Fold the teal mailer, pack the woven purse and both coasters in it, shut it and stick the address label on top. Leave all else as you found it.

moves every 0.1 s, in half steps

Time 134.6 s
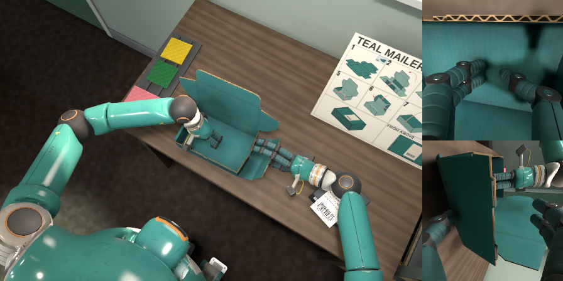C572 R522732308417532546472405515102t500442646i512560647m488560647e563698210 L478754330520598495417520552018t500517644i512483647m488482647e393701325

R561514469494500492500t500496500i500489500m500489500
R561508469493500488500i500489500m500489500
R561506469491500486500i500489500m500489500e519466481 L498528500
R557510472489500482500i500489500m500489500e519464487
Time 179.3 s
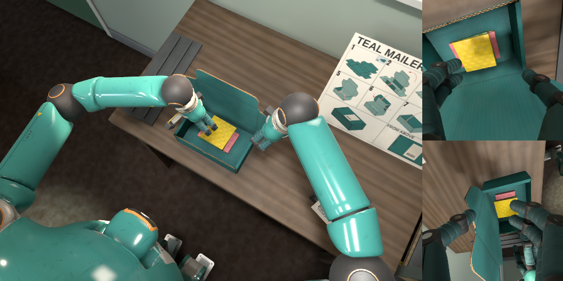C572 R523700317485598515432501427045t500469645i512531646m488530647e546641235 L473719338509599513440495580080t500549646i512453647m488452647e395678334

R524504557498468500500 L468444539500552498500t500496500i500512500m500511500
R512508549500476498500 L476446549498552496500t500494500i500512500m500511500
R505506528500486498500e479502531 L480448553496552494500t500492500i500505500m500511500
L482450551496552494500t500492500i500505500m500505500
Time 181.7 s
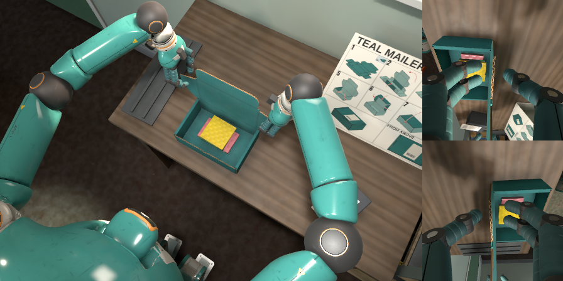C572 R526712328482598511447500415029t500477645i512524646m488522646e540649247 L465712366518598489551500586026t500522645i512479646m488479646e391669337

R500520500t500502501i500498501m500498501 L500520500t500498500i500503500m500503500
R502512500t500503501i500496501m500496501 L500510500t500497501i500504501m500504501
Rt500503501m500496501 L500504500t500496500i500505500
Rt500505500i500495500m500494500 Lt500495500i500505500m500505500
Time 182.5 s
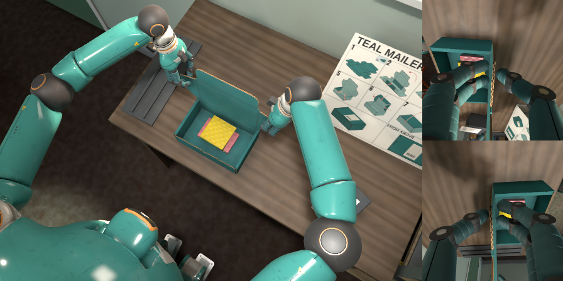C572 R526714328482598511447500415008t500487646i512513647m488511647e540651247 L465715366518598489551500586007t500513645i512488647m488489647e391671337

Rt500505500i500494500m500494500 Lt500495500i500505500m500506500
Rt500505500i500494500m500494500 Lt500495500i500505500m500506500
Rt500505500i500494500 Lt500495500i500505500m500502499
Rt500506497i500496498m500494497 Lt500496498i500503498m500505497
Rt500514492i500490494m500488493 Lt500488493i500509495m500512494
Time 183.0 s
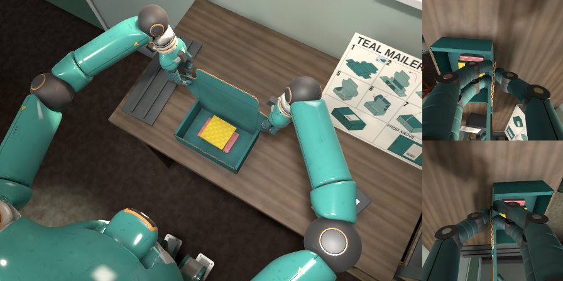C572 R526714328482598511447500415000t500490646i512508648m488507648e540651247 L465714366518598489551500586000t500509646i512492647m488492647e391671337

Rt500521487i500484491m500482490 Lt500480488i500515492m500518491
Rt500522487m500482490 Lt500479488i500516492m500519491
Ri500484492m500482491
R500500500t500521488
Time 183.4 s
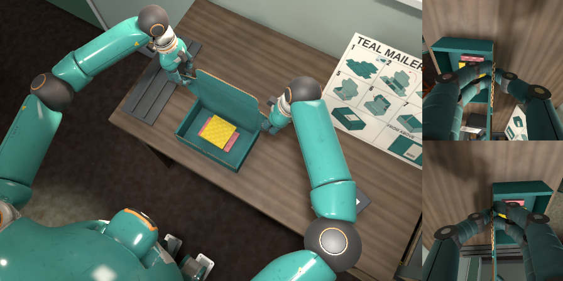C572 R526714328482598511447500415000t500492645i512507646m488506646e540651247 L465715366518598489551500586000t500508645i512493646m488494646e391671337

hold
R498500498500504502500 L498500500500496500500
R496500496500516502500 L496500496500484500500
R494502492500528500500 L494502490500472500500
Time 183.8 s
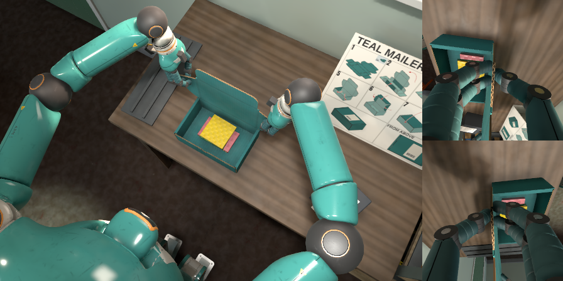C572 R525715327482598512441499420000t500492645i512506646m488506647e541651246 L465715366519598491544500590000t500508645i512494646m488494646e389671337

R491502488498538500500e509482482 L495502486500462500500
R487500487498546500500e509478482 L495502484498454500500
R486500489500548500500e507480484 L497500484498452502500
R484502491500550500500 L499500482500450502500e486514499
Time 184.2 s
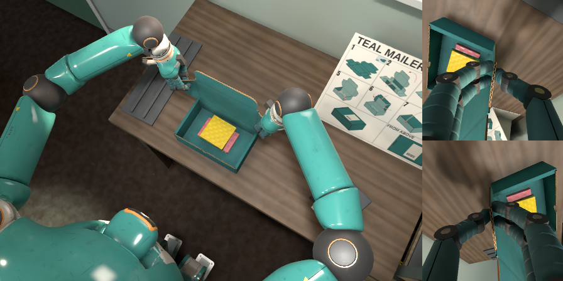C572 R523715325488598517417500444000t500492645i512506646m488507647e543647243 L464715363520598497511500599000t500508645i512494646m488493647e384673337

R482500491500550500500i500486493m500480490 L501500482500450500500
R482500493500550502500 L501502480500452500500
R482500495500548502500 L503500480500452500500
R482500495498548500500 L507500482498452500500
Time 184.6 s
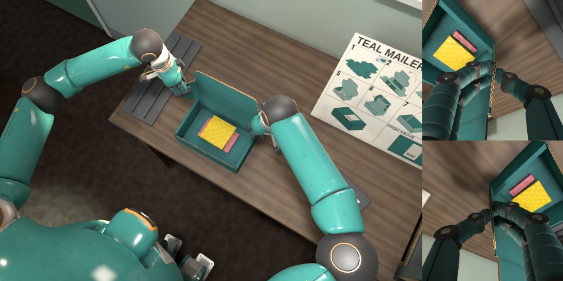C572 R520715323495598520402500478000t500492645i512506646m488507647e543644241 L464715359520598506474500597000t500508645i512494646m488493647e382675337

R480500497498550500500 L509500482498452500500
R480500501500550500500e488480511 L509500482500452500500
R482500501500548500500e483480513 L509500482500452500500
R482500503500548500500e483486517 L511500484500452500500
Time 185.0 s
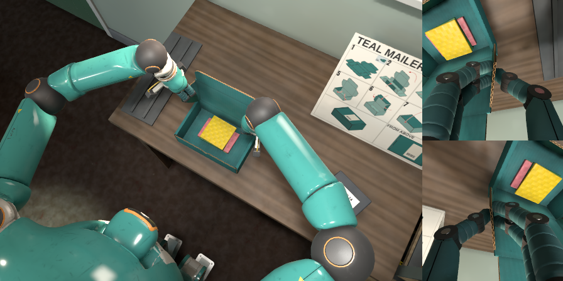C572 R516715323502598521401500511000t500492645i512506646m488506647e541640243 L465715356518598512445500583000t500508645i512494646m488494647e384676337

R482500505500548502500e481488521 L513502485500452500500
R484504505498550502500 L515504485498452500500
R484500507500548500500 L515500487498452500500
R484502507502546500500 L514502489500454500500
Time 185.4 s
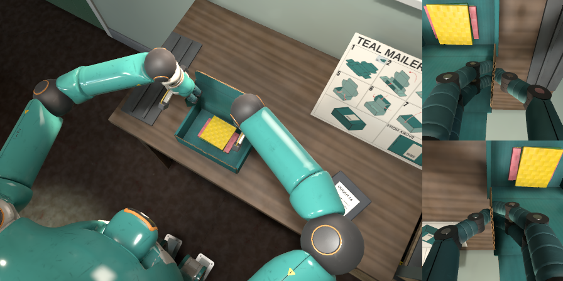C572 R513715324509598519411500546000t500492645i512506646m488506647e537638247 L467715353513598517418501558000t500508645i512494646m488494647e388677336

R484508497508534498500 L507506484504466494500
R485512487516520497500 L499512480511480486500
R487518479522508493500 L489518478517494483500
R487522473526498491500 L483522475519502479500
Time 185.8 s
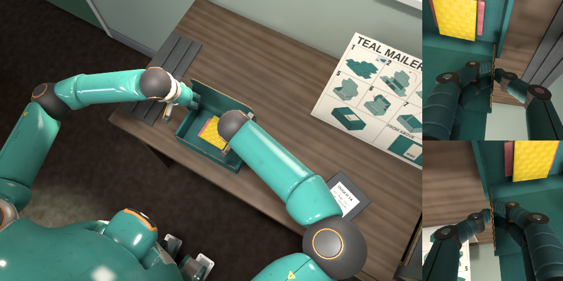C572 R509716322516595528421496561000t500492645i512506646m488506647e537636246 L467716350518595527410504543000t500508645i512494646m488494646e385681335

R487526471528494491500e519496473 L483526477521506477500
R487528471528494491500 L483528477521506479500
R489530472528492491500 L483530479521506479500
R491532474528492491500 L485532481521508479500
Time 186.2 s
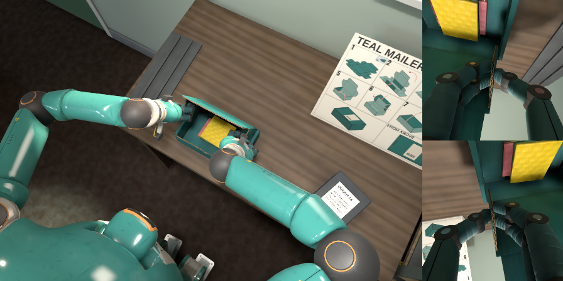C572 R506721316521583552416488554000t500492645i512506646m488506647e541637241 L463721344537583543414513549000t500508644i512494646m488494646e372688334

R491532478526492489500 L487532483523508479500e447554478
R493534478526492489500 L487534485523508481500e449568468
R493534480528492489500 L487534485523508481500e450572458
R495532482526492489500 L489532488521508483500e450568456
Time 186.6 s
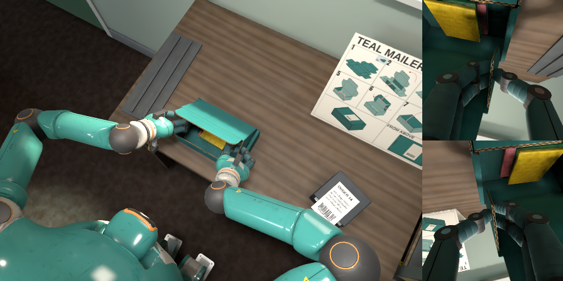C572 R504726313523570568413484546000t500493644i512506646m488507647e545647239 L461726341549569552419516556000t500508644i512494646m488494646e361701328

R496522488516496493500 L492522494512506489500e467542471
L498512500e488516490
hold
L502506502500500502500
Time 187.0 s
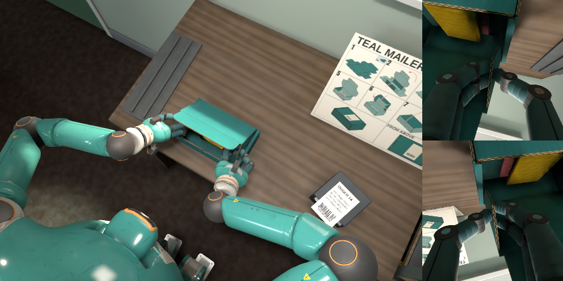C572 R504728311524563574411484543000t500493644i512506646m488507647e546652239 L460728339555563555421517559000t500507644i512494646m488494647e357707324

L500506502
L500506502
hold
Lt500481489i500514493
Lt500491495i500507497m500509496
L500502502500502502500t500501500i500499500m500500501e500508494
